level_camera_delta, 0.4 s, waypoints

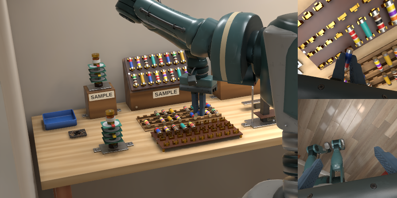R 755 360 1093, 0 100 0, 87 0 -49, 110. L 123 589 1494, 0 100 0, -86 0 51, 11. Base. Camera 648, -2 34 94, 100 7 0

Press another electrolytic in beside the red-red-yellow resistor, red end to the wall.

R500500500 L497502476499419500489
